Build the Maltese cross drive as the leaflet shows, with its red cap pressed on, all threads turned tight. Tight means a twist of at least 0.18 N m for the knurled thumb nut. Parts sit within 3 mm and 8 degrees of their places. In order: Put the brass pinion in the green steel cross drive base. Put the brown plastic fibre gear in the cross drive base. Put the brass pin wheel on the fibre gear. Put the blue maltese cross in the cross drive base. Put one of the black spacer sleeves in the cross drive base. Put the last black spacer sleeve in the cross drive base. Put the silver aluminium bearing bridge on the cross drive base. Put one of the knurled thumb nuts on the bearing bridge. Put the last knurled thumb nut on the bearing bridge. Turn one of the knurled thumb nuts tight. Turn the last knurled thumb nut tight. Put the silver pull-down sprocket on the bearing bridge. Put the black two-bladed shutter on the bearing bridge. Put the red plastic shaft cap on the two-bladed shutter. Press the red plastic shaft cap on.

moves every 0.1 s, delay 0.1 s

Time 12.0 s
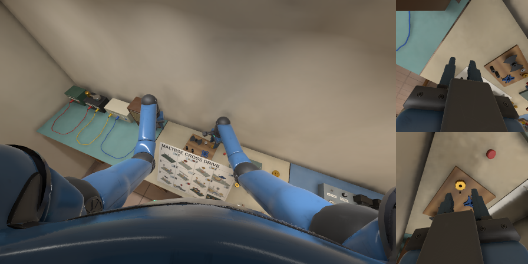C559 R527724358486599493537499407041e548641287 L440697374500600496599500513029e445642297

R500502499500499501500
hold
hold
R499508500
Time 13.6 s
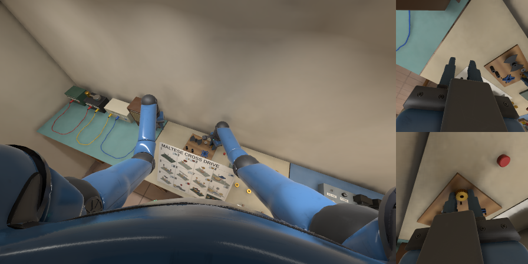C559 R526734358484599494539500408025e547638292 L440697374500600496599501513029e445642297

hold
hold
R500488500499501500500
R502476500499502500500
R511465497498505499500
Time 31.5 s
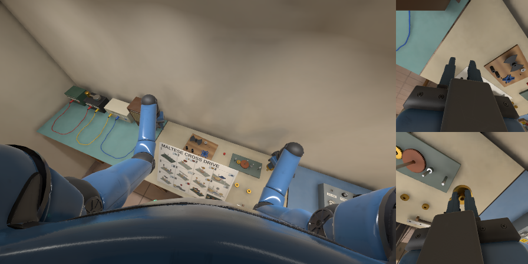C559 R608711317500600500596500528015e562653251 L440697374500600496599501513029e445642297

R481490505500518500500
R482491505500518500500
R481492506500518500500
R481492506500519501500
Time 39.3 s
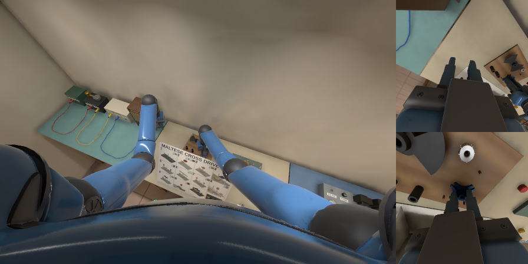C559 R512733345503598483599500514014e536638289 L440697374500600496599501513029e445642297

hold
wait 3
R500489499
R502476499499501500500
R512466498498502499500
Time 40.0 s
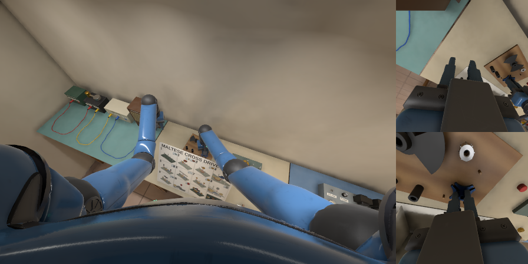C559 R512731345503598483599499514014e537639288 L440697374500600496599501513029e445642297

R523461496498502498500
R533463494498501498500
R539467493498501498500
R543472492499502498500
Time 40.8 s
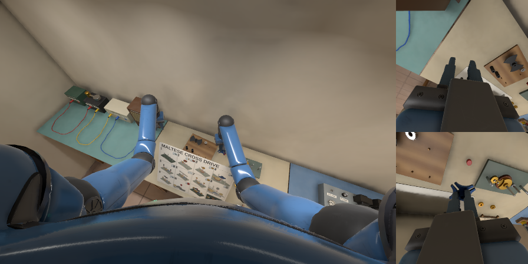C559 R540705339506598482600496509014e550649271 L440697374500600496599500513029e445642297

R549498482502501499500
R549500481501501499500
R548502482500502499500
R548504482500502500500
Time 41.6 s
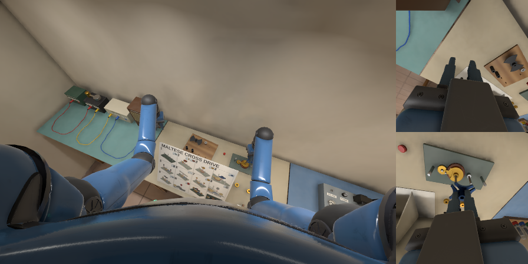C559 R581707324503599483600498503014e559653256 L440697374500600496599500513029e445642297

R507519497
R501510500500501500500
hold
hold
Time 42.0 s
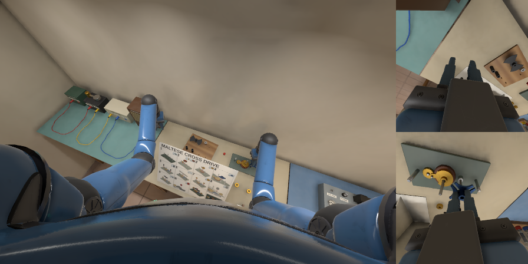C559 R586716321500598482600500501014e560653256 L440697374500600496599501513029e445642297

hold
R500501500
R500502501
R499503501
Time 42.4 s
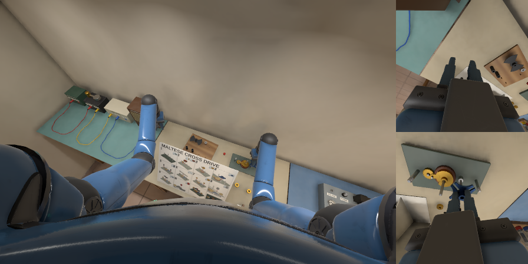C559 R587716322500598482600500500014e560653257 L440697374500600496599501513029e445642297

R499505500
R500506500
R500506500
hold
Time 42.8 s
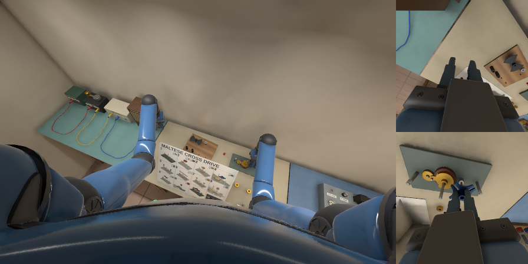C559 R586718322500598482600500500014e560653257 L440697374500600496599501513029e445642297

hold
hold
R500509499
R500518499
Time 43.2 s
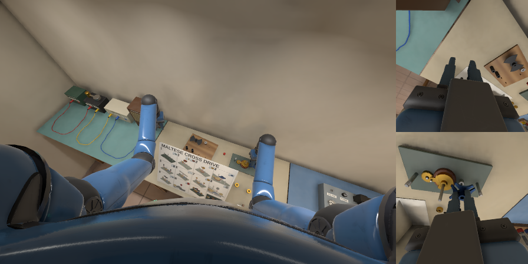C559 R586719322500598482600500500014e560653257 L440697374500600496599501513029e445642297

R500519500
R500516500
R500510500
hold
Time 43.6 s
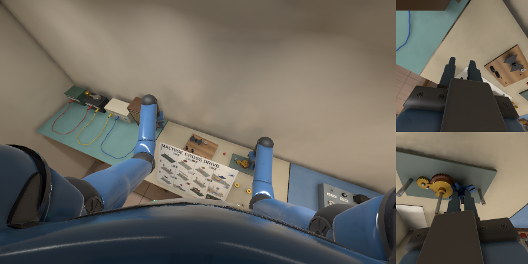C559 R586726322500598482600500500014e561652258 L440697374500600496599501513029e445642297

hold
R500500500500500500511
R500499500
hold
R500497500
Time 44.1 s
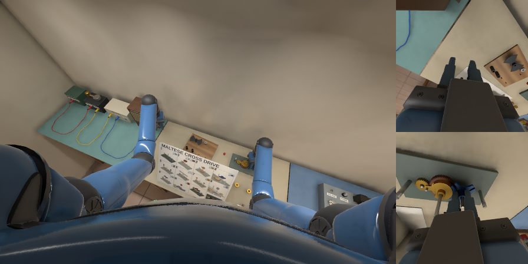C559 R586727322500598482600500500017e561652258 L440697374500600496599501513029e445642297

R497487500
R497475501
R495464500501503500500
R492460499500507500505
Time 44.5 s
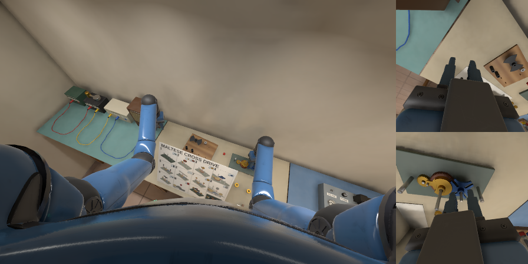C559 R586722322500598482600500500025e560653257 L439697374500600496599501513029e444642297

R480466500500512500500
R466474502500515500500
R457484506500515500500
R452491512501515501500
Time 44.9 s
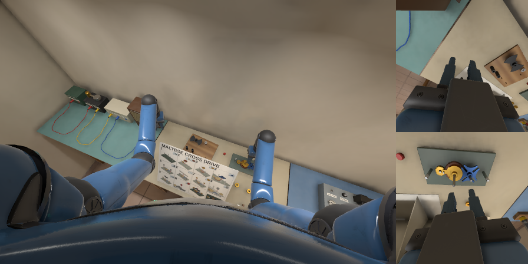C559 R578707322498599483599499484030e558653255 L440697374500600496599501513029e445642297

R450495515501516501500
R450496516500516501500
R451498517500516501500
R452499518500516501500
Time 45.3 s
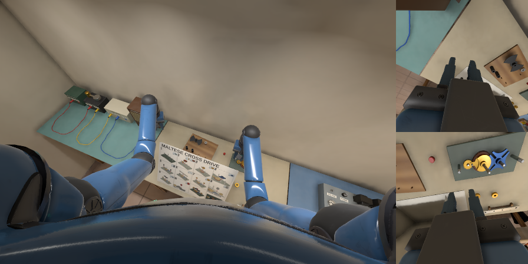C559 R556704328494599485592500462030e556653257 L440697374500600496599501513029e445642297

R451500517499516502500
R450500517499516502500
R450502517499516502500
R450505516499516502500
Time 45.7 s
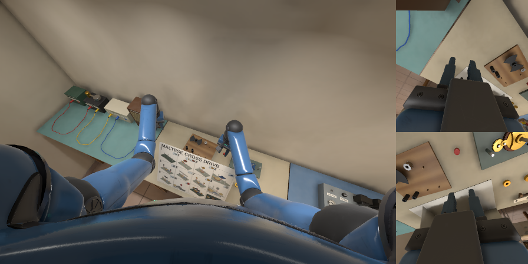C559 R535704336490598486581500441030e552651265 L440697374500600496599501513029e445642297

R451509516499516502500
R452512516498516503500
R452514516498515504500
R454517516498515505500
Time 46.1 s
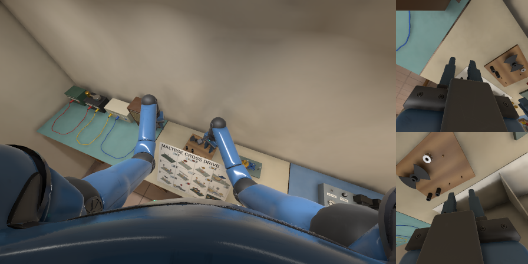C559 R514708343484598486564500423030e546648274 L440697374500600496599501513029e445642297

R457521516498515505500
R461524515498515504500
R473522510498512503500
R487517505499508503500
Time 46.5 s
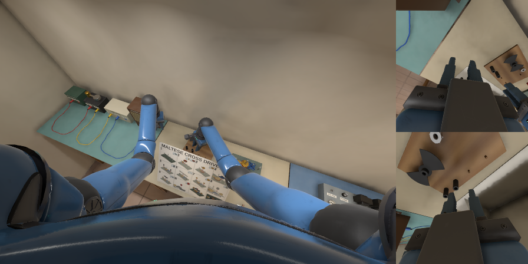C559 R495717349475596487546500411030e538641284 L440697374500600496599501513029e445642297

R496510502500504502500
hold
hold
hold
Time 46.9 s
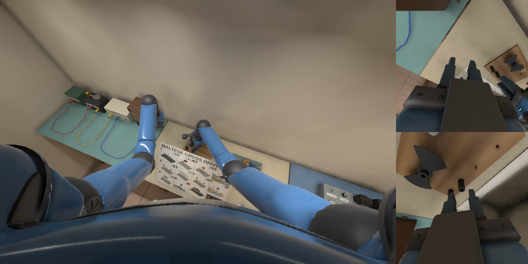C559 R491722351472595488539500408030e536639288 L440697374500600496599501513029e445642297

R499508500
R499516500
R500516500
R501513500
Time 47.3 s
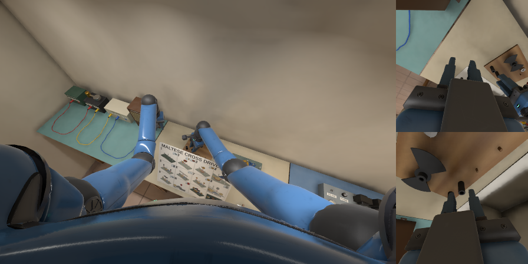C559 R491725351472595488539500408030e535638290 L440697374500600496599501513029e445642297

R500507500
R500502499
R500500499500501500500
R500499500500501500471
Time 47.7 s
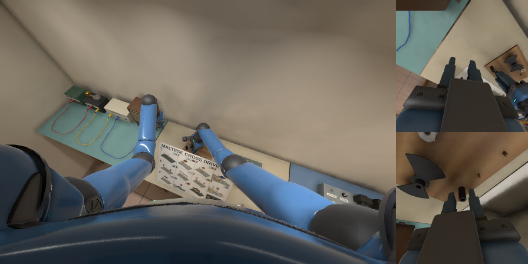C559 R491729350471595488539500408030e534636292 L440697374500600496599501513029e445642297

R500499500500500500500
hold
hold
hold
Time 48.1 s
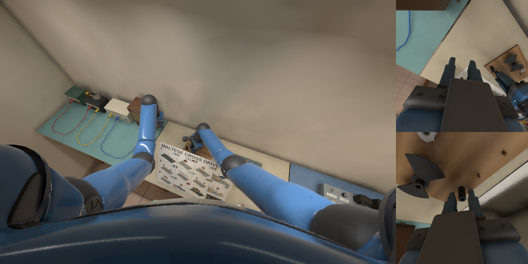C559 R491729350471595488539500408020e535636292 L440697374500600496599501513029e445642297

hold
hold
hold
R500492500
R501483500
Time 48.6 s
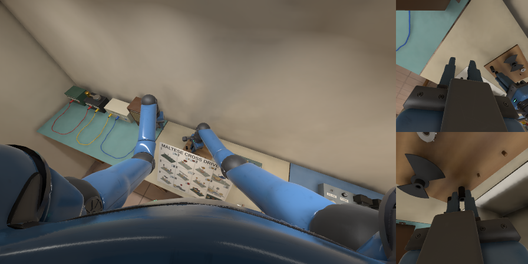C559 R491729350471595488539500408015e535636292 L440697374500600496599501513029e445642297

R508479502500502499500
R516477505500505499500
R524480508499505499500
R529486511499503500500
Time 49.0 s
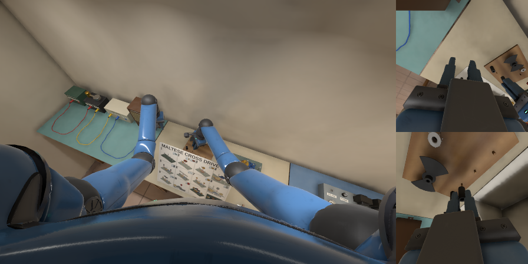C559 R496719352472595490534500406015e538640287 L440697374500600496599500513029e445642297

R525491511500502501500
R517495509
R509498504
hold
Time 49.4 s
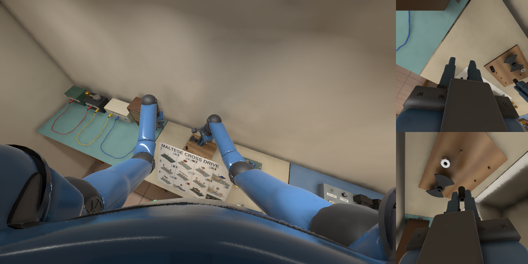C559 R505716356471595490532500405015e542641287 L440697374500600496599501513029e444642297

hold
hold
B500500499
B497496491
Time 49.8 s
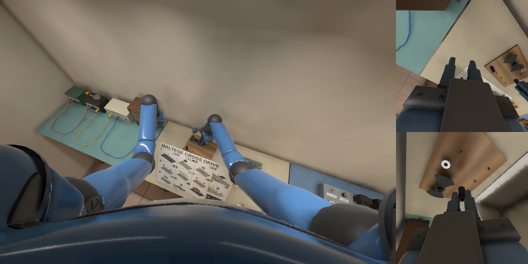C559 R506716356471595490532500405015e543641287 L440697374500600496599501513029e445642297

B491490475
B485483458
R504498498 B480478446
B477475438
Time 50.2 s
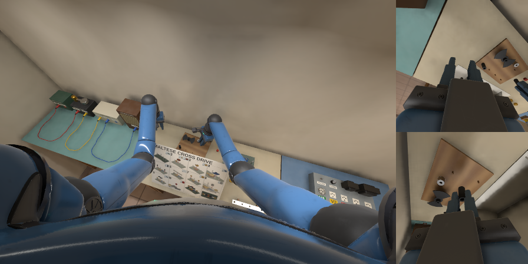C559 R507716356472595490532499405015e542641288 L441698373501600495599500513029e444642295

B476474435
B477475437
L497500500500499500500 B480479446
B484484458
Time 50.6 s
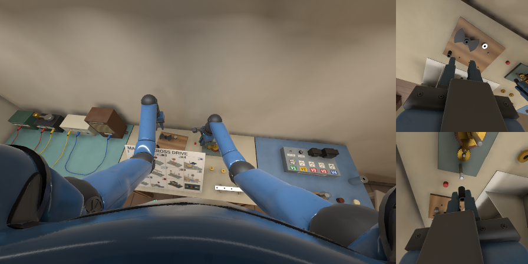C559 R505716357471595490532500405015e538641290 L439697374499600496599501513029e440642297

B491491473
L497502501
hold
hold
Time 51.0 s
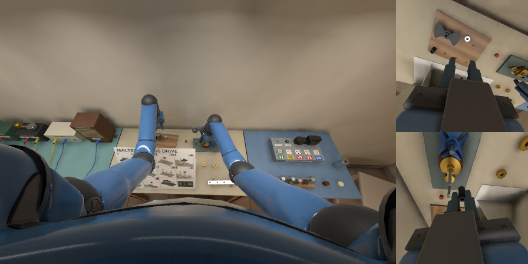C559 R505715357471595490532500405015e542641288 L439697375499600496599501513029e444642298

hold
hold
hold
hold
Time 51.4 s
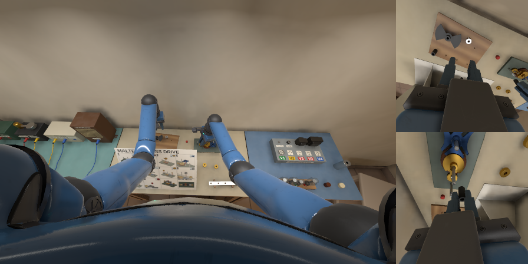C559 R506716356471595490532500405015e543641287 L440697374500600496599501513029e445642296

hold
hold
R500499501 L497502500
R504492498 L492506494498501500500
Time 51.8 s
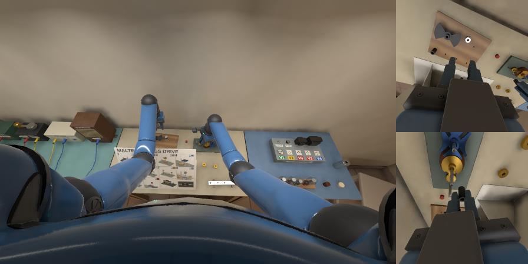C559 R506716357471595490532500405015e543641287 L440697374500600496599501513029e445642297

R511485495500501500500 L486511487496503500500
R523480495500502500500 L478517480494504500500
R534480499500503500500 L471522476492505500500
R540488506 L468525475491505499500
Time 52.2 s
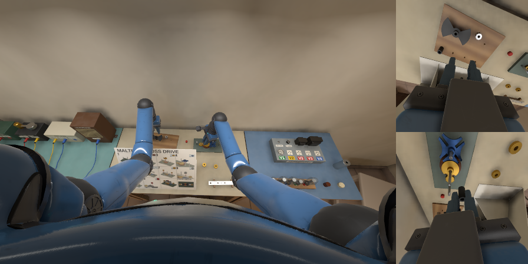C559 R513709355471595491530500405015e546643283 L432703368500599488600501509029e442643296

R542498512499502500500 L468526476491505499500
R542506514499503500500 L471529478491506499500
R538512513500503500500 L475529481491505499500
R525514509501503500500 L485523488493504500500
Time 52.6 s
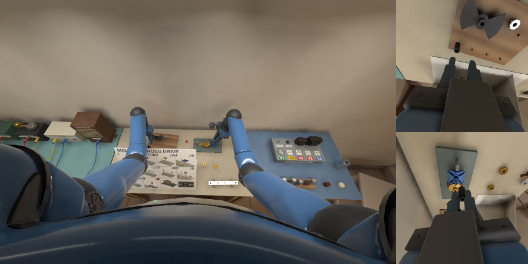C559 R532709360470595491526499403015e552643285 L418716357500597474600500500029e437642296

R513514504500503499500 L494516494496503500500
R505508501 L499508498
hold
R499500499501500500500
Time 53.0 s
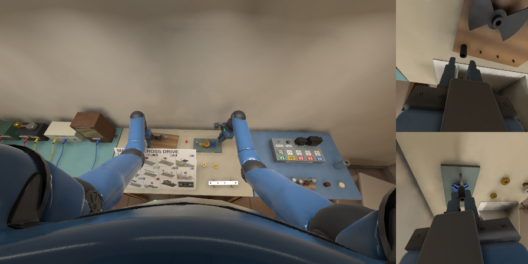C559 R537714362470595492523499403015e555641288 L415722355500595469600499497029e435639300

hold
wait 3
R500499500
hold
hold
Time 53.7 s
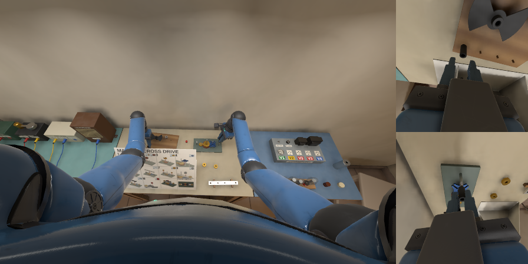C559 R537714362470595493523500403015e555641287 L416722355499595469600500497029e435639300

L500500501
hold
hold
R501501499
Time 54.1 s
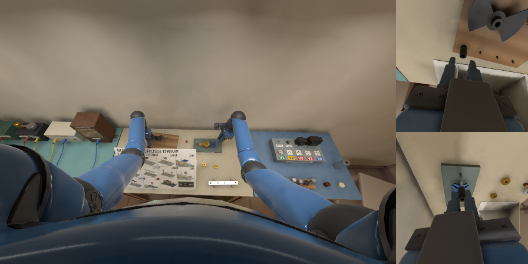C559 R537713362470595493523500403015e555641288 L416722355499595469600500497029e435639301

R502501499
R502503499 L500499499
R501505500
R500506500
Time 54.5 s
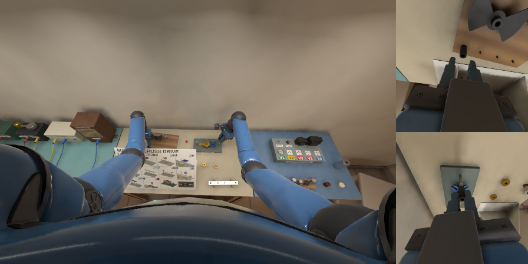C559 R537715362470595493523500403015e555641288 L416722355499595469600500497029e435639301

R500506500
hold
hold
hold
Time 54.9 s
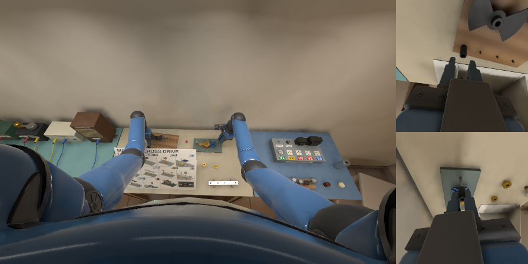C559 R537717362470595493523500403015e555641288 L416722355499595469600500497029e435639300

hold
hold
R500500499
L500500500
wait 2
R500507500 L501507499
R500514500 L501515499499500500500
